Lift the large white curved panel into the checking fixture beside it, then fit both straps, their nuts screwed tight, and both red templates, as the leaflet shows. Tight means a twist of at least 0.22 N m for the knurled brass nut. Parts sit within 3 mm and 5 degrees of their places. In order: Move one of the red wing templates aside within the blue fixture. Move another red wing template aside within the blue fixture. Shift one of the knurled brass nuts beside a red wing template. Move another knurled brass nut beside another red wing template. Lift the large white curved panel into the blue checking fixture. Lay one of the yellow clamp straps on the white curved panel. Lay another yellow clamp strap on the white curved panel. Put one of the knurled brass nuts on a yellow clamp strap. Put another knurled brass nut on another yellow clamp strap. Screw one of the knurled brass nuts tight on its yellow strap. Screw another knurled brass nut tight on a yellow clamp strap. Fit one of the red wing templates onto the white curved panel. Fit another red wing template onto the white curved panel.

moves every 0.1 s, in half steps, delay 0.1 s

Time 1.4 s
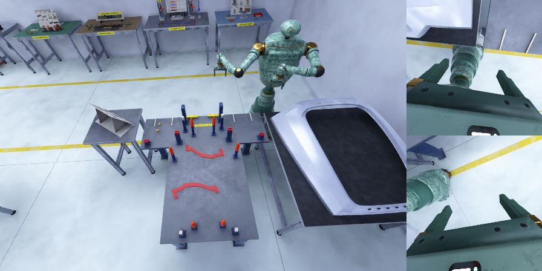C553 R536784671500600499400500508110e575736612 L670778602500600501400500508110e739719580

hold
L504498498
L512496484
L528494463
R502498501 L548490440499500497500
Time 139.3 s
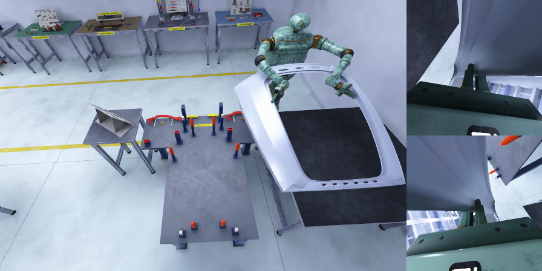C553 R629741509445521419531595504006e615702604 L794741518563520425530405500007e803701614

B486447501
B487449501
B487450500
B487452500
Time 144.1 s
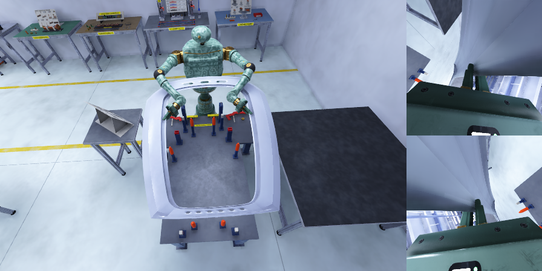C553 R415741468445521419531595504007e401702564 L580741477563520425530405500007e589701574

B509473499
B507480500
B505486500
hold
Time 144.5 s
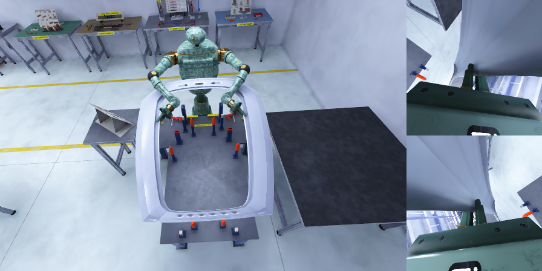C553 R405741463445521419531595504007e389702559 L570741473563520425530405500007e577701569

hold
hold
hold
hold
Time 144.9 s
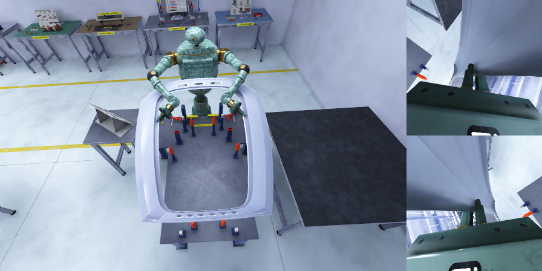C553 R405740464445521419530595504007e387702558 L570741473563520425530405500007e576701569

hold
hold
hold
hold
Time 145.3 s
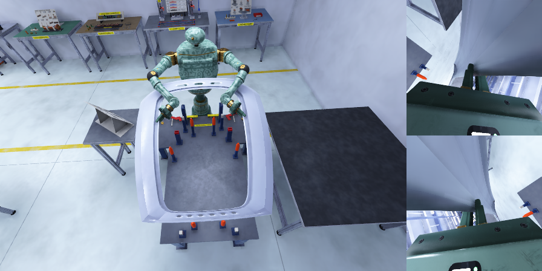C553 R404741463445521419531595504007e387702558 L569741473563520425530405500007e576701569

R500486512498500499500 L499486513496502500500
L497486512
R497484512495500501500
hold
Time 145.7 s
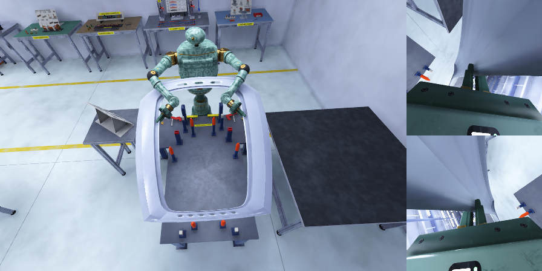C553 R405742464445526420532594508007e387701558 L569742473563524426532405496007e576701569

hold
R501492505 L501490505
R502506501483498502500 L503504499481504496500
R502528497 L505528496
